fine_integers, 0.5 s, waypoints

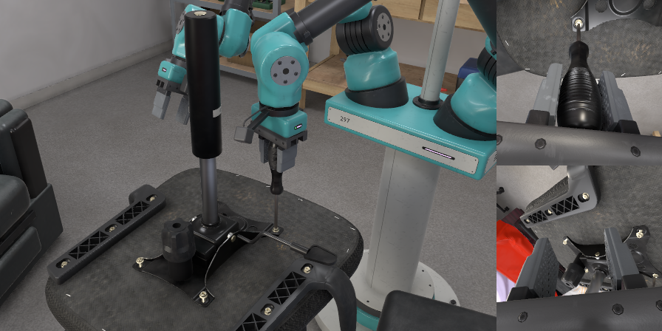R 713 -260 973, 48 -1 -88, -86 21 -47, 49. L 689 17 964, -1 0 -100, -12 -99 0, 34. Camera 1319 519 1450, -63 -57 -53, -67 74 0
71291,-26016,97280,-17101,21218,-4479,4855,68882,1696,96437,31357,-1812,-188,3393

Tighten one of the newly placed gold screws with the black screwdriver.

71286,-26024,97271,-17099,21220,-4479,4855,68956,1764,96858,29408,10874,-161,48
